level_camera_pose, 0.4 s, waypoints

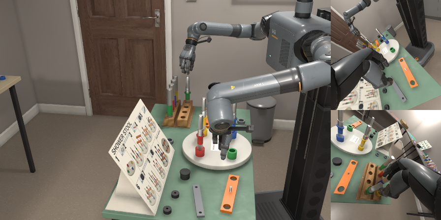R 111 672 1768, 0 100 0, -51 0 -86, 36, tips 17 20 124, 26 73 125, 6 73 125, -13 40 66. L 181 661 966, 0 100 1, -18 1 -98, 36, tips 16 -20 124, 26 -73 125, 6 -73 124, -13 -40 66. Base. Camera 916, -1 46 89, 100 3 0
R528668692500600500449500414036t500500500i500500500m500500500r500500500 L545665491500600501482501402036t500500500i500500500m500500500r500500500 B500500500

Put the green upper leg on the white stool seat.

L545671488500600500482500402037i500499500
